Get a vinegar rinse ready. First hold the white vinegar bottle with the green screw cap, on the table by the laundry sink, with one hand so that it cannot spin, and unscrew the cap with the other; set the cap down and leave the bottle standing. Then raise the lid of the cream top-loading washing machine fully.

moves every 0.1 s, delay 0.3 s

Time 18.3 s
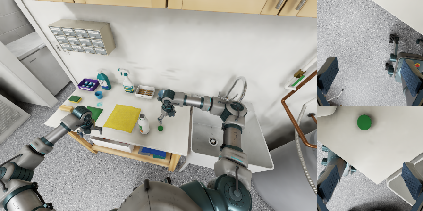C551 R515675363500600501582499557096e589617334 L393677335481598494594520527096e369624266 E484551

R501481499e498488500 L501481499e502486502
R500480499e498488501 L501480499e502485502
R500481499e498488501 L500481499e502486502
R501483498e498490500 L500482499e502488502
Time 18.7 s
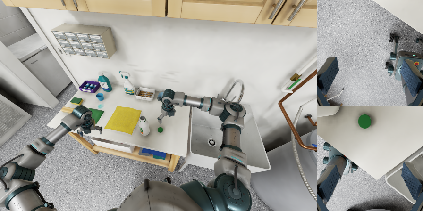C551 R515675363501600501582499557096e589619334 L393678336481598494594520527096e369626266 E484551

R501482499e498490500 L501481499e503488502
R501484499e497489500 L501483499e503487502
R500490498e497495500 L501490498e503493503
Re497502500 Le502499503
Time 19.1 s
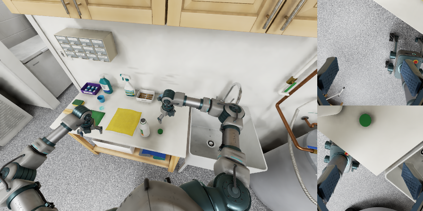C551 R515676363501600501582499557096e589622334 L393678336481598494594520527096e369628266 E484551

R501499499 L500499499
hold
hold
hold
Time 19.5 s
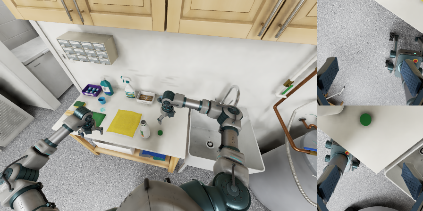C551 R514678363501600501582499557096e588625334 L393680336481598494594520527096e369630266 E484551

E495499
E476497
E447494
E413490
E384486
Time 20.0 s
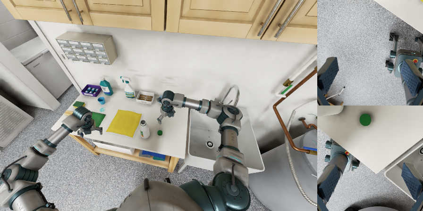C551 R511677364501600501581499559096e586625336 L390680333481598494593520529096e368630263 E483551

E362483
L501498499500500501500 E350482
R501498499 E349482
E358483
